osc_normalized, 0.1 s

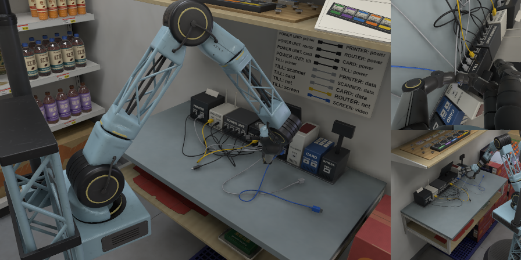R 741 17 120, 35 60 -72, 43 57 69, 0, tips 0 -13 158, 30 95 176, 0 8 160, -30 97 176. Base. Camera -126 -818 851, 47 73 -49, 85 -53 2

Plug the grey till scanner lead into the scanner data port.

[0.053, -0.040, -0.028, 0.046, -0.050, 0.158, 1.00, 0.000, 0.000, 0.000, 0.000, 0.000, 0.000, 0.000, 0.000, 0.000, 0.000, 0.000, 0.000, 0.000, 0.000, 0.000]
